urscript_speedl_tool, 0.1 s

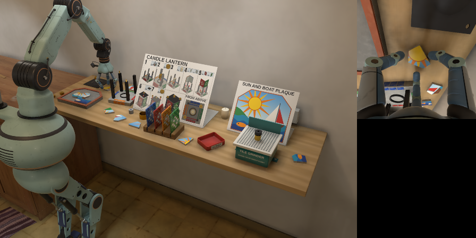R -439 817 1808, 0 100 1, 81 0 59, 58, tips 0 -37 146, 32 18 146, -32 19 147. Base. Camera 848, -1 51 86, 100 2 0

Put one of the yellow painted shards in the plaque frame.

speedl(in_tool([0.004, -0.001, 0.025, 0.00, 0.00, 0.00]), a=5)
rq_move(160)
set_thumb([0.000, 0.055, 0.000])
set_index([-0.051, -0.032, -0.004])
set_middle([0.061, -0.028, -0.004])
set_base([0.000, 0.000, 0.00])
